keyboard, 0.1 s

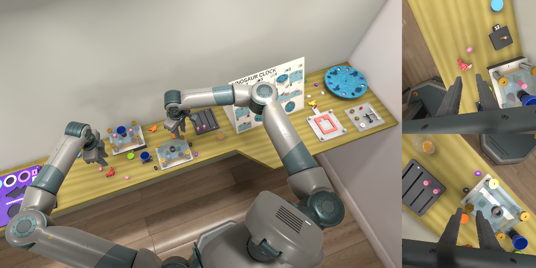R -129 1072 573, 0 100 0, -57 0 -82, 31. L -459 1053 433, 0 100 0, -16 0 99, 31. Base. Camera 2041, -3 88 47, 100 3 0

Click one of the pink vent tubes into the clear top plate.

R> d13 w11 q4
